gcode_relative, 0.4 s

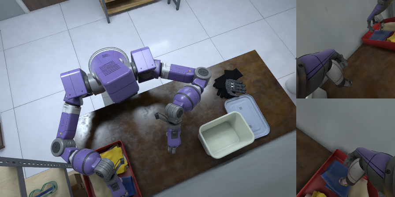R 639 -126 89, 1 1 -100, 100 10 1, 45, tips 15 17 125, 24 77 126, 7 77 126, -10 40 66. L 519 185 143, 10 -3 -99, -96 25 -11, 44, tips 15 -17 124, 24 -76 125, 7 -76 125, -10 -40 66. Base. Camera 611 31 1200, -33 11 -94, 33 94 0

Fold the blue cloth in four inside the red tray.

T1 G91 G1 X13.5 Y25.9 Z-28.1 A2.1 B0.1 C-2.1 S44.8
T2 G91 G1 X0.0 Y0.0 Z0.0 A0.0 B0.0 C0.0 S44.1
